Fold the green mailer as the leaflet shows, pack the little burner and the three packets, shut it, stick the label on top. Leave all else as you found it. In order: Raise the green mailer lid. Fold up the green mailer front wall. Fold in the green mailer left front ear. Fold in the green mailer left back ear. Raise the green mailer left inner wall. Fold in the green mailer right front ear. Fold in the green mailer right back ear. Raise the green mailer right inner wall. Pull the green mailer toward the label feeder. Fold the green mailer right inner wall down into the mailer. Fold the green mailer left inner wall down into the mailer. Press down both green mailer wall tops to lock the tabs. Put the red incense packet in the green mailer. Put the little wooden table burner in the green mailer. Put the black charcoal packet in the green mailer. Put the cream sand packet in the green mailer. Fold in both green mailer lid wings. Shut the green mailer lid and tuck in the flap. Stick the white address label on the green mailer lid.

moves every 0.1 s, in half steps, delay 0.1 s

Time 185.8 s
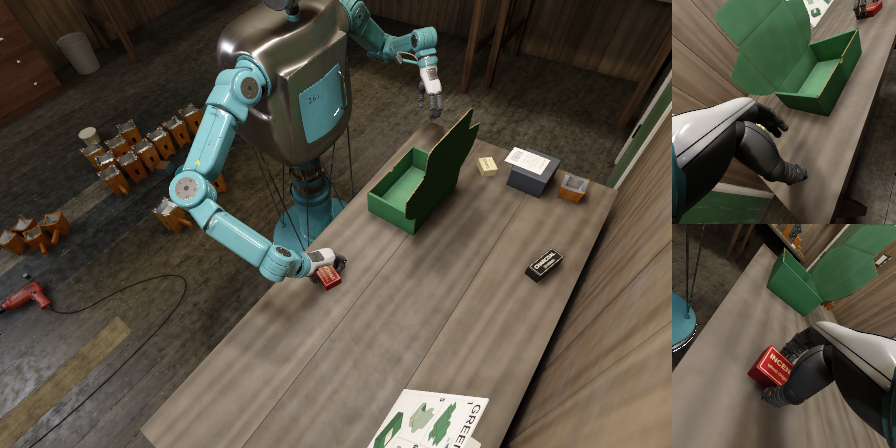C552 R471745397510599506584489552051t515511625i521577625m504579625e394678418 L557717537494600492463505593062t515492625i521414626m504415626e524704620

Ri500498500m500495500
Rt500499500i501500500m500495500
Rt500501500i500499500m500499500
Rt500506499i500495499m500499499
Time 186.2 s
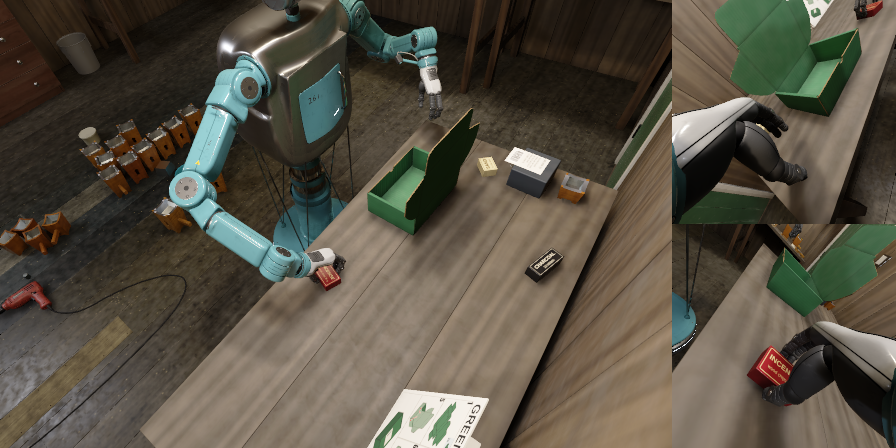C552 R471745397510599506584489552048t515511625i521575626m504574626e394678418 L557717537494600492463505593062t515492625i521414626m504415626e524704620

Rt501512499i500493499m500498499
R498496500t501514499i500492499m500497499
R493476496m500496499
R486456491t500513498i499491498m500495499
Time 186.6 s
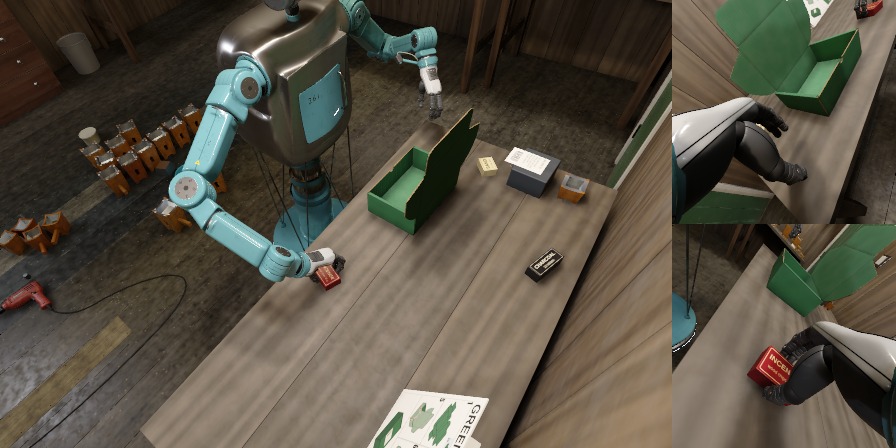C552 R471743397510599506584489552045t515514625i521574626m504574625e393677418 L557717537494600492463505593062t515492625i521414626m504415626e524704620

R482446490
R484448490
R491468494
hold
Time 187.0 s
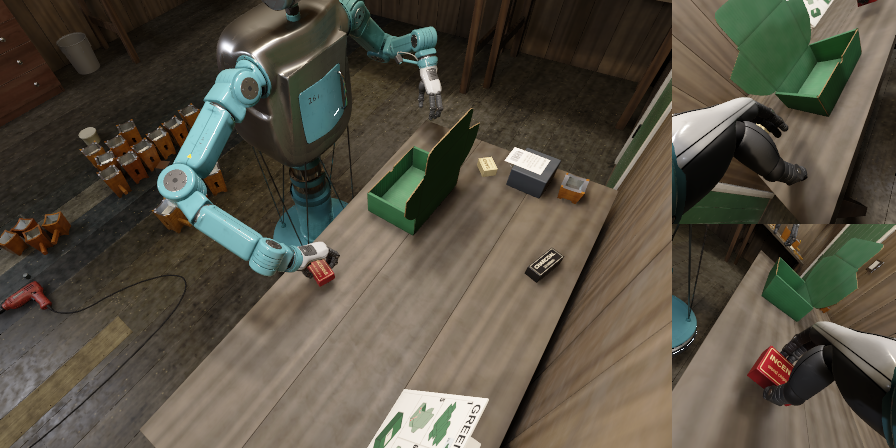C552 R468733395510599506584489552045t515513624i521573625m504573625e390671417 L557717537494600492463505593062t515492625i521414626m504415626e524704620

hold
hold
hold
R527492526500514502500
R553484555500530502500
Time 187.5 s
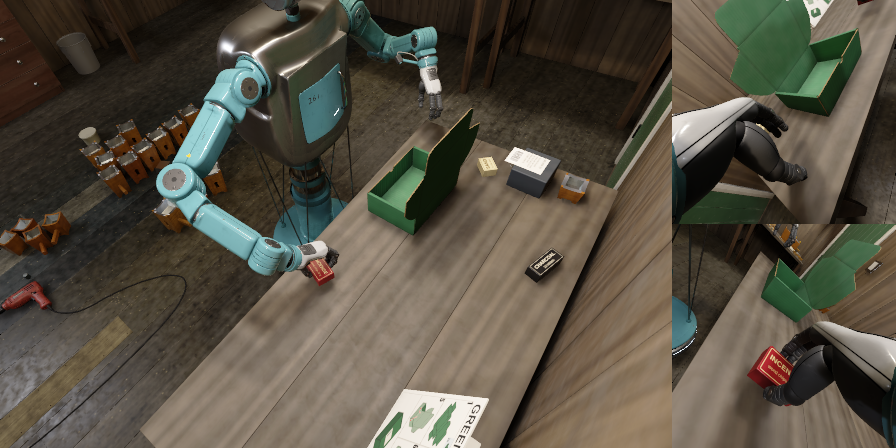C552 R470733397509599505586489549045t515513624i521573625m504573625e389670417 L557717537494600492463505593062t515492625i521414626m504415626e524704620

R565480569500536500500
R567480570500538498500
R567476568500538498500
R567474570500536498500
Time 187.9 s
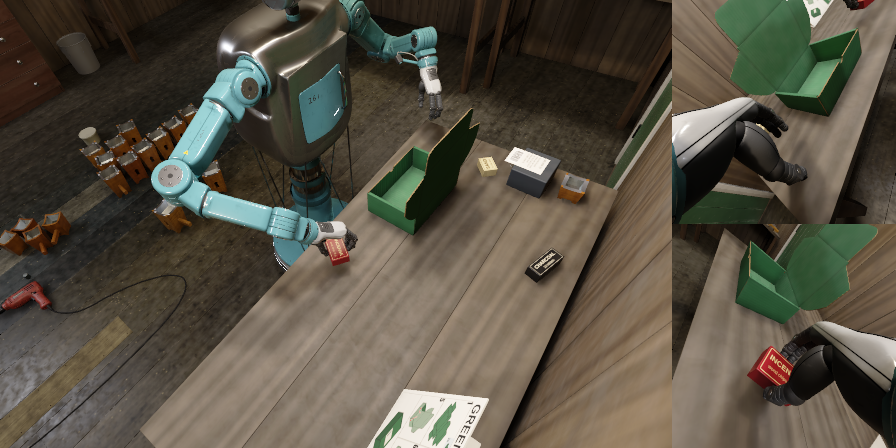C552 R482729409510600502596490527045t515513624i521573625m504573625e388668417 L557717537494600492463505593062t515492625i521414626m504415626e524704620

R569468570500536498500
R569464568500538498500
R569460566500538500500
R569458566500538500500
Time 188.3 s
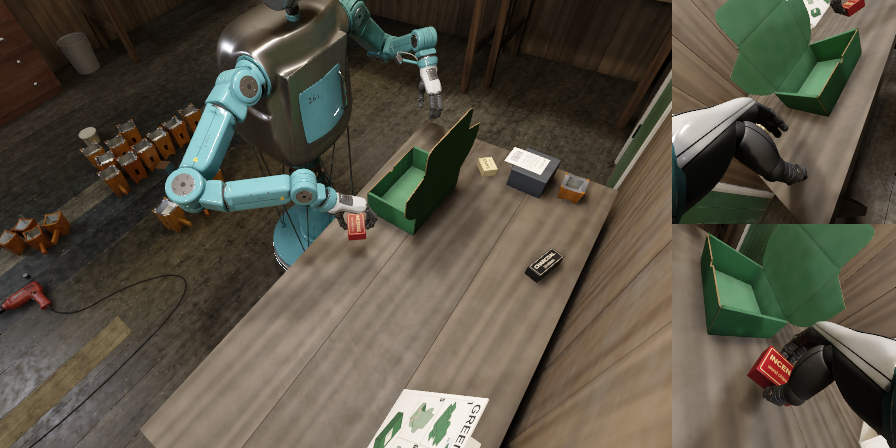C552 R498721426510599499599490498045t515513624i521573625m504573625e398678417 L557717537494600493463505593062t515492625i521414626m504415626e524704620

R570462564500540498500
R570468564500540498500
R568480564500538500500
R568494564500536500500
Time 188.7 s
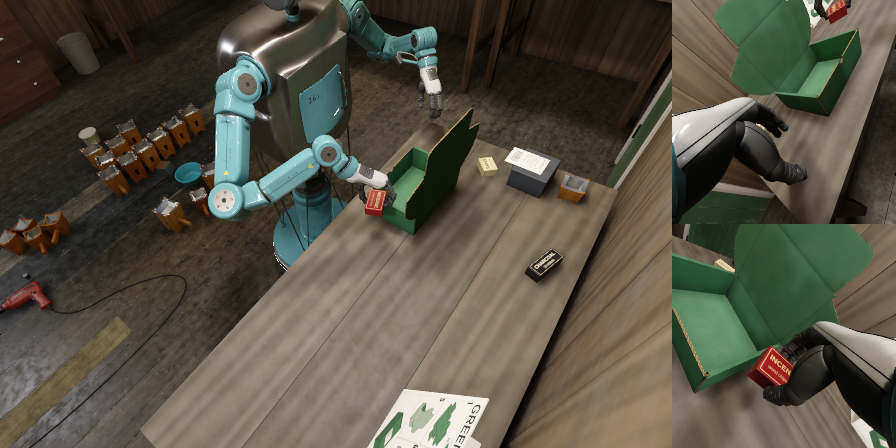C552 R513714440510599497595489470045t515513624i521573625m504573625e421693422 L557717537494600493463505593062t515492625i521414626m504415626e524703620

R568506564500536500500
R568512564500538500500e614534558
R568516564500538500500
R563514559498534500500
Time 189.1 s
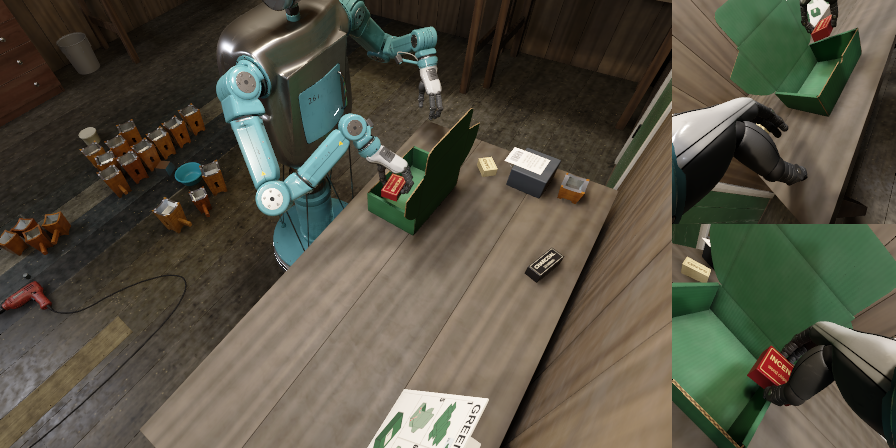C552 R527717454509599495583490445045t515513624i521573625m504573625e446701434 L557717537494600493463505593062t515492625i521414626m504415626e524704620

R538508539498520500500
hold
hold
hold
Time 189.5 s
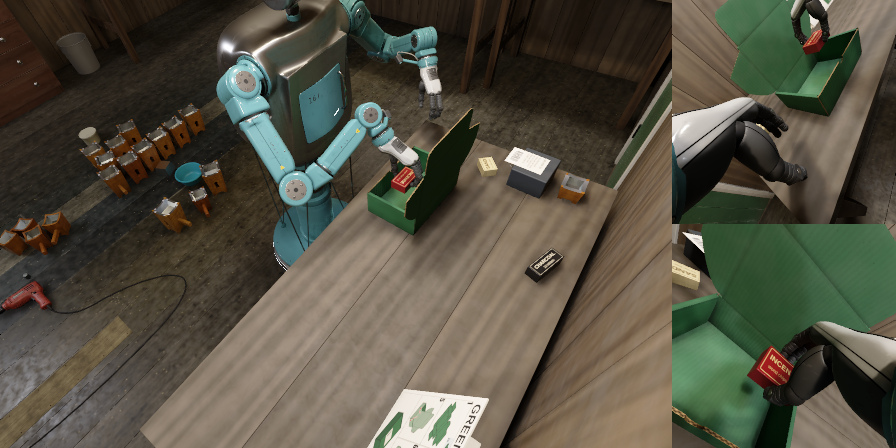C552 R532718459508599493578489438045t515513624i521573625m504573625e453702440 L557717537494600492463505593062t515492625i521414626m504415626e524704620

hold
hold
R506530493
R511560488500502500500
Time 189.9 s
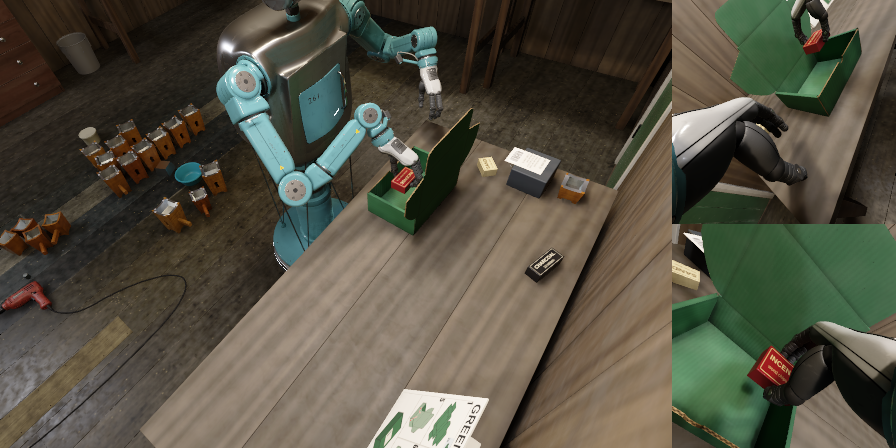C552 R533720458508599493578489438045t515513624i521573625m504573625e452703440 L557717537494600492463505593062t515492625i521414626m504415626e524704620

R511574488
R508572492
R505572495e480512506
R503568497e482510506
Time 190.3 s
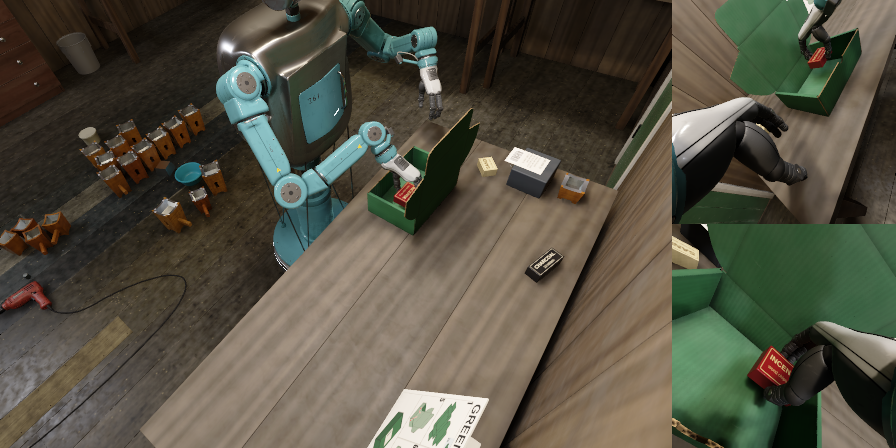C552 R535735456508599493577489437045t515513624i521573625m504573625e448707442 L557717537494600492463505593062t515492625i521414626m504415626e524704620

R500554498e486510507
R500536500t501510499i500494499m500497499e490508506
R500518500t500503500i500498500m500499500e495504503
Rt500499500i500501500m500501500e498502500
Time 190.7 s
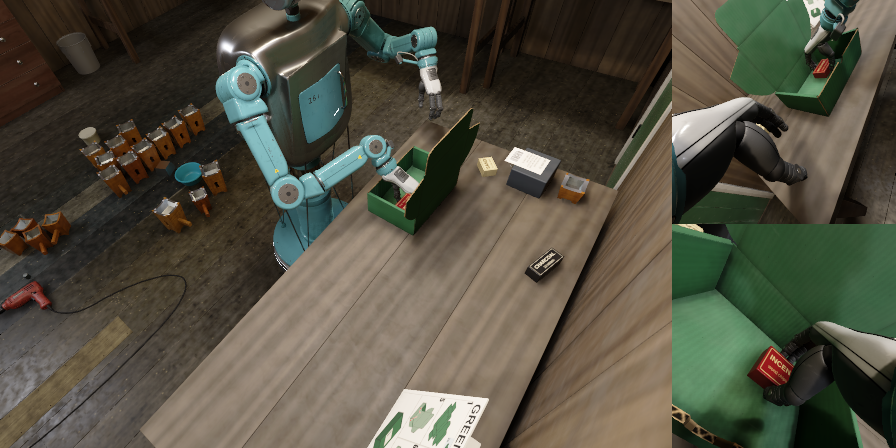C552 R535744456508599493577489437046t515513624i521573625m504574625e446708443 L557717537494600492463505593062t515492625i521414626m504415626e524703620

R498500500500502500500t500499500i500501500
Rt500499500i500502500m500502500
Rt500498500i500502500m500503500
Rt500495500i500507500m500507500
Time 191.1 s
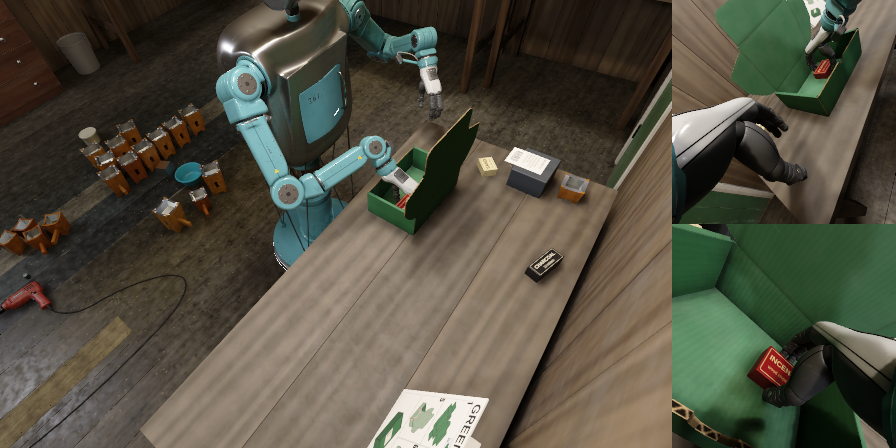C552 R534744456508599493577489437050t514511624i521575625m504575625e446708443 L557717537494600492463505593062t515492625i521414626m504415626e524704620

Ri500508500m500508500
Rt501498500
Rt501501500
hold
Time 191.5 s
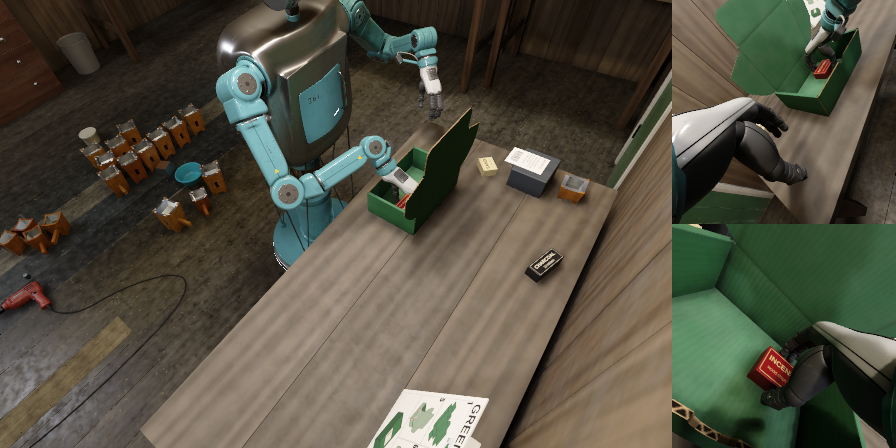C552 R534744456508599493577489437061t515508624i521583625m504584625e446708443 L557717537494600492463505593062t515492625i521414626m504415626e524704620

Rt500502500i500501500
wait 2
R502458500 L513500513498504498500t500506500i500494500m500493500
R500416500 L529502525497506493500t500504500i500497500m500496500
R498398500502498500500e525474479 L536502532500506492500t500508500i500492500m500492500
R489404495502496500500m500501500e520470476 L534502532500506492500t500504500i500496500m500496500
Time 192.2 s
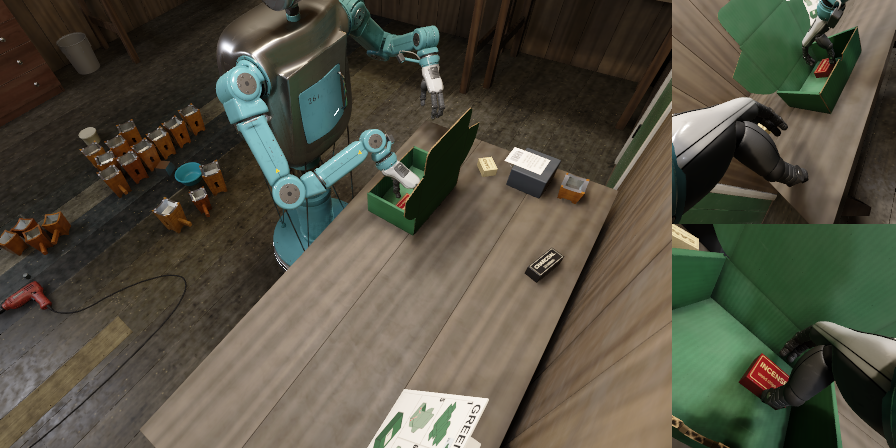C552 R534733456508599493577489437060t515509624i521584625m504584625e449705441 L561717541496600491466507594071t515496625i521410626m504410626e523702623

R465422482502490502500e490476463 L534502532499506494500t500508500i500492500m500492500
R437446470505484503500t500499500i500501500 L534502532499506494500t500504500i500496500m500496500
R418472462507480506500m500501500 L534500530499506494500t500508499i500494500m500492500
R413490458507476506500i500501500m500501500 L534500530499504494500t501507498i500494499m500492499
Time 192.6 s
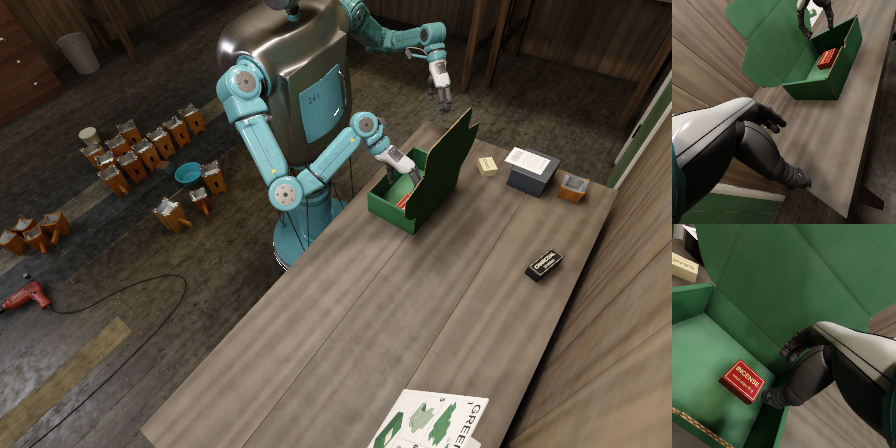C552 R525718452508600497582492444061t515509624i521585625m504585625e441701432 L569717547501600491471509595086t515504625i521402626m504403626e522700626

R411498458507474504500i500501500 L534500530501504494500i500494499
R409500457507474504500 L534500532501504496500t500504499
R407500457505474503500 L536498532501504496500t500502500m500499500
R407500459506472501500e361422463 L536500530501504494500
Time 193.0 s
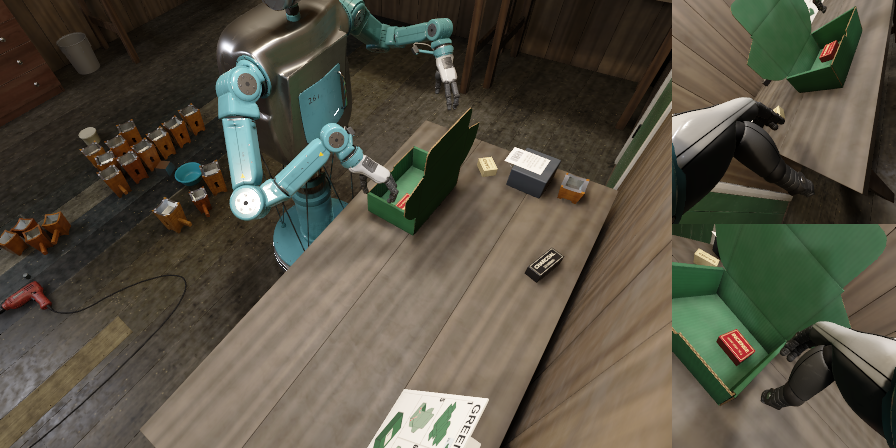C552 R508717444505600502591496458062t515508624i521585625m504585625e421697424 L575717553504600491474510596096t515510623i522396625m504396625e522698627

R407500459506472499500e359396471 L536500530501504494500
R414500463506474499500 L532500530501504496500
R448500476504484499500 L520498519
R481500492 L507500506
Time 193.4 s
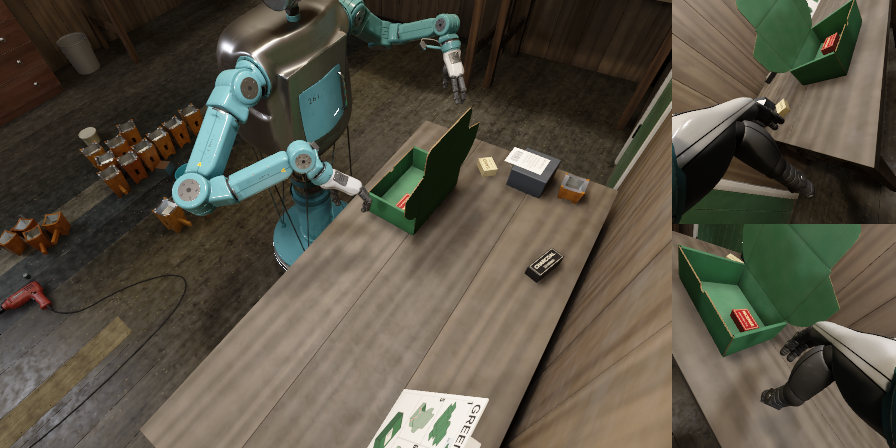C552 R487717435504600507598497478062t515508624i521585625m504585625e390673418 L583717560507599491478510597096t515511623i522395625m504395625e524696629

L502502500500500498500
hold
hold
B500500499
